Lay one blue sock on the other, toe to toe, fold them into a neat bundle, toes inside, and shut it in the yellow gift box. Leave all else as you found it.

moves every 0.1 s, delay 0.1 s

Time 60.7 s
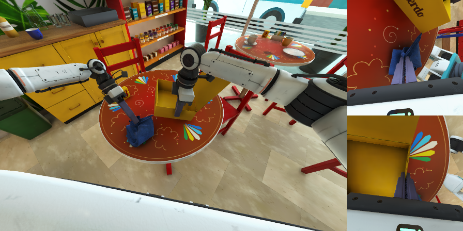C552 R505607334484599499506500400003e576543291 L457615328547580462558440445004e388540292 E509552

hold
R516496508501502498500
R517499508501501497500
R518503507502501494500
R520507506502501491500
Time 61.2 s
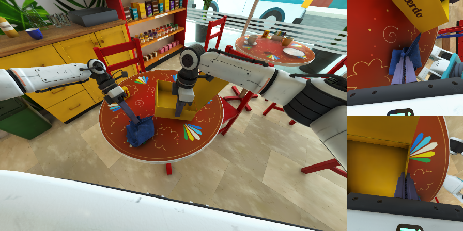C552 R505609335487599498507499400003e575543291 L457615328547580462558440445004e388540292 E509552

R521509506502500489500
R521511506502500488500
R522511506503501488500
R524509507502501488500
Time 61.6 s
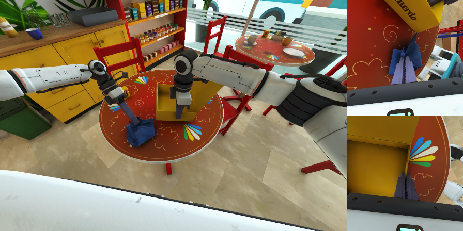C552 R506612335495600499510500400003e572544292 L457616328546580462558440445004e388540292 E509552

R525506507
R527504506502502491500 L484505498499500505500
R509500501
R507500501
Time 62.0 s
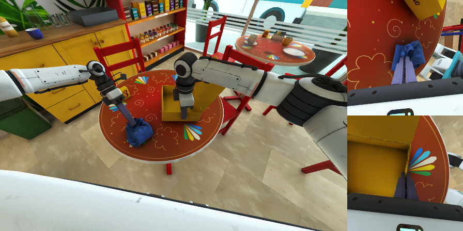C552 R514615336504600501508501400003e572543292 L453617327543582461561442445004e388540291 E509552

R505500501
R503500501500500499500
hold
hold
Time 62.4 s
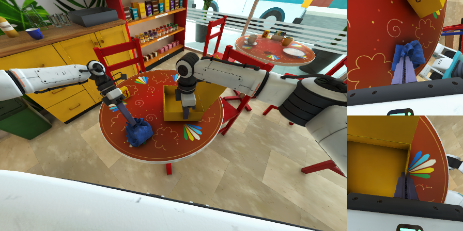C552 R516615337505600500508500400003e572543292 L453617327543582461561442445004e388540291 E509552

hold
hold
R500499498501497500500 L500499500500501500500
R502499495501493499500 L499499500500502500500
R504499491501489498500 L498499500500503500500
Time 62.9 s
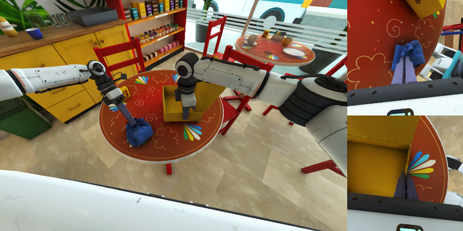C552 R516615336505600501512500401003e573543292 L453617327543582461560442445004e388540292 E509552

R504499489501486497500e507495499 L497499499500505500500
R504499488501484496500e507492499 L496499499500506500500
R504499487502483496500 L496499499500506501500e504497503
R504501487502483497500 L497500499500506501500e505497504
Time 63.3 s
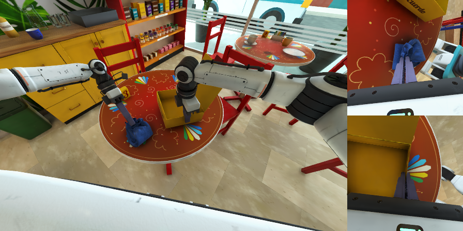C552 R518615330510599505536501407003e577541291 L451617327539582457555442440004e390540293 E509552

R503501489501483498500 L498501500500506500500
R502503489501483498500 L498503500500506500500
R502503491502484498500 L498503501500505500500
R502504493502487498500 L498503500500505500500
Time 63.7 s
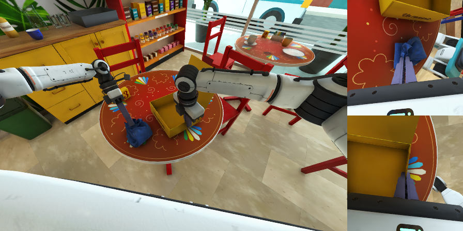C552 R519617326512599509559501419003e580541290 L451618327535582454550442435004e392541295 E509552

R501506495501491499500 L499503500500504500500
R500506497500495500500 L500503500
R500504499500497500500 L500502500
hold
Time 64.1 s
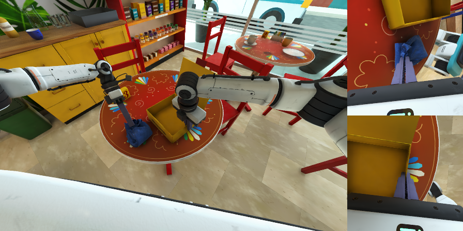C552 R519619324512599511566500425003e581542290 L450619327533582453547442434004e393541296 E509552

R500500500
hold
hold
R500500500501500501500
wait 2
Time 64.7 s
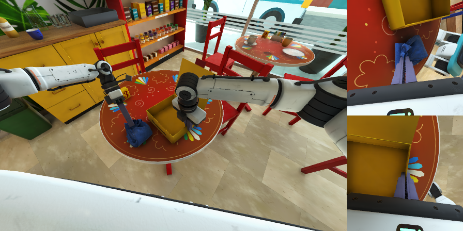C552 R519619324512599511567500426003e581542290 L450619327534582453547442434004e394541296 E509552

R499499500
hold
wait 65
R500500500500500500537 L500500500500500500522
hold
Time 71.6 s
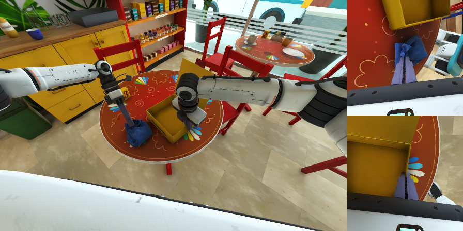C552 R519619324512599511567500426003e581542290 L450619327534582453547442434004e393541296 E509552

hold
hold
hold
hold
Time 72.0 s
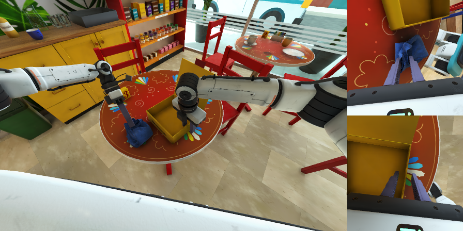C552 R519619324512599511567500426040e581542290 L450619327534582453547442434026e393541296 E509552

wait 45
R500495500 L498500502502500501500
R500487499499500501500 L495500506503500502505
R500476498498501502500 L491498512506501504500
R501467496497502503500 L489495517509501506506
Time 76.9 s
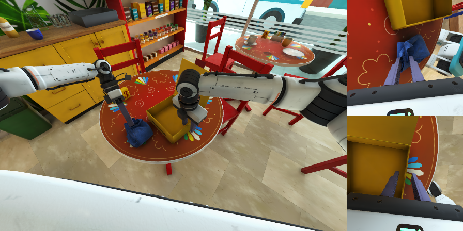C552 R519615324511599510567500426040e581541290 L449619329532584456549446432026e393541296 E509552

R505465488496506504500 L488484517511500508500
R512469480496511505500 L489474514512499509507
R521477470497517505500 L494468510512495509500
R528483462497523505500 L498469504511490509515
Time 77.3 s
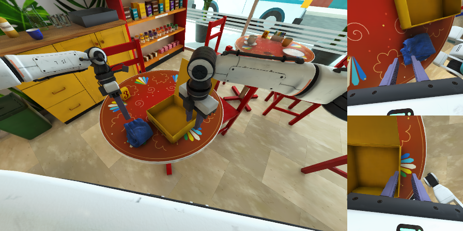C552 R524601315504600504554501416040e592535286 L444609336520594473556466425039e389533293 E509552

R532488458497527504500 L503477497508480508500e486484485
R534492458497528503500e543497472 L507486490506471506517e486488484
R536496459498527502500 L509493486504466505500e486494484
R536498460499526501500 L510495485503464505517e490495488
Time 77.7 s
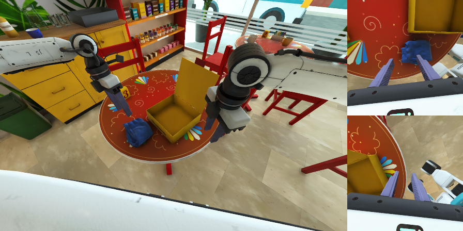C552 R537596300500600501521501402040e606534278 L446601334517598489580480444071e384527287 E509552

R529499468499521500500 L510497485502463506500e495494493
R519500478498515499500 L509499484501463506517e497495496
R510500489498508499500 L509502484500463506500e500495500
L509504483499463506517e505494505
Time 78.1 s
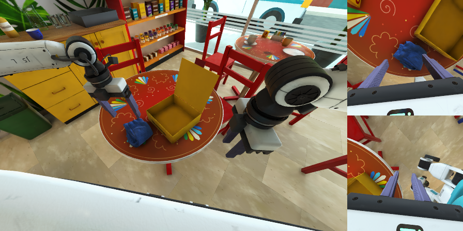C552 R548596287499600500493500400040e620534265 L450601326510599501599490501105e382525284 E509552

R501501500 L509505483498463506500
R500501500500500500500 L508506483498463506506
L507510486498471504500
R500500500 L505514490498481503500
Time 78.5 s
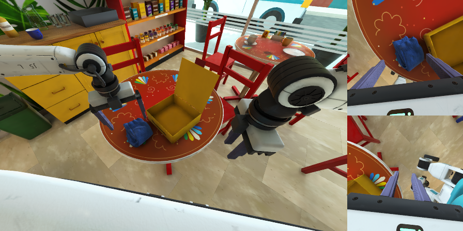C552 R548596287499600500492500400040e620534265 L454604319501600502587498550128e386523288 E509552

L502511495499490501500
L501504498
L500500499500499500500
hold
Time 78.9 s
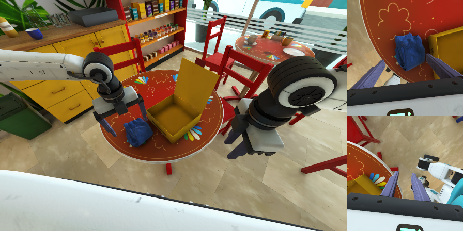C552 R548595287500600500492500400040e620533265 L455607318500600501582500558128e387524289 E509552

hold
L502503504500498500500
L505507506499496500500
L506515507499496500500
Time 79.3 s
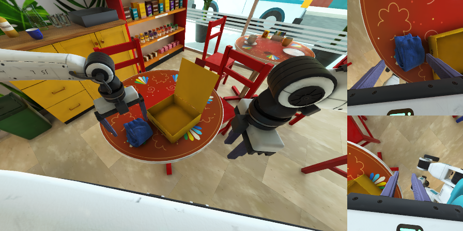C552 R548595287500600500492500400040e620533265 L456608319500600500580500560128e388524291 E509552

L505522506500496499500
L503528504e507508507
L502531502
L501527500
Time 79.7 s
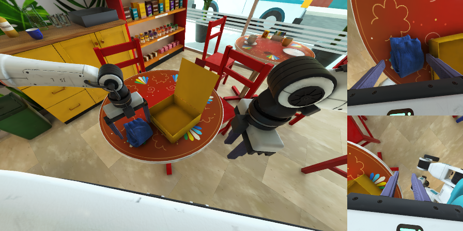C552 R548596287500600500492500400040e620534265 L457618321500600500578500563128e390527293 E509552

L500520500500500500500
L500512500
L500507500
hold
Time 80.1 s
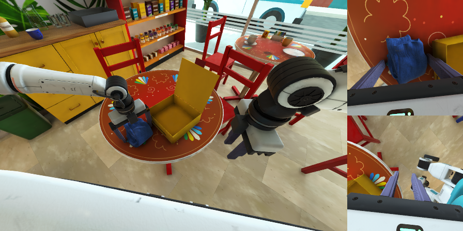C552 R548596287499600500493500400040e620534265 L457626321500600499578500563128e392530295 E509552

hold
L500500500500500500460
L500500500500500500460
L500500500500500500460
hold
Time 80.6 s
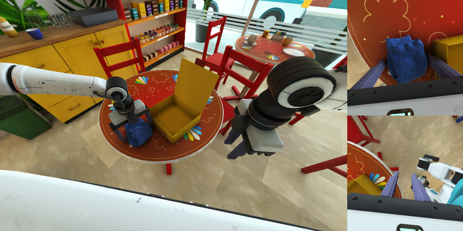C552 R548596287499600500492500400040e620534265 L457626321500600500578500563126e392531295 E509552

L500500500500500500460
L500500500500500500490
L500500500500500500490
L500500500500500500490
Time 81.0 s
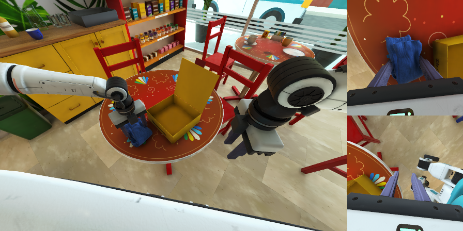C552 R548596287499600500492500400040e620534265 L457626321500600500578500563079e392531295 E509552

L500500500500500500490
L500500500500500500490
L500500500500500500490
L500500500500500500490
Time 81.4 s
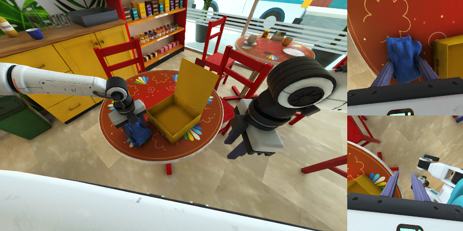C552 R548596287499600500492500400040e620534265 L457626321500600500578500563065e392531295 E509552

L500500500500500500490
L500500500500500500490
L500500500500500500490
L500500500500500500490
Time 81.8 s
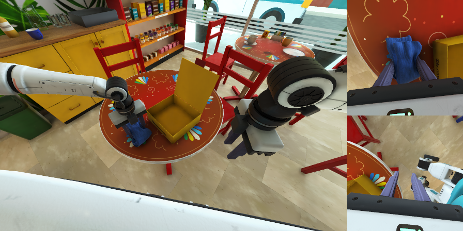C552 R548596287499600500492500400040e620534265 L457626321500600500578500563059e392531295 E509552

L500500500500500500490
L500500500500500500490
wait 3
L500500500500500500490
L500500500500500500490
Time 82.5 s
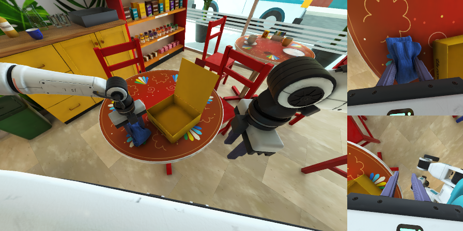C552 R548596287499600500492500400040e620534265 L457626321500600500578500563048e392531295 E509552

L500500500500500500490
L500500500500500500490
L500500500500500500490
L500500500500500500493
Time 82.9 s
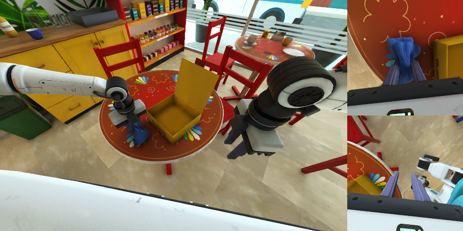C552 R548596287499600500492500400040e620534265 L457626321500600500578500563029e392531295 E509552

hold
hold
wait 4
L500493500
L499483499
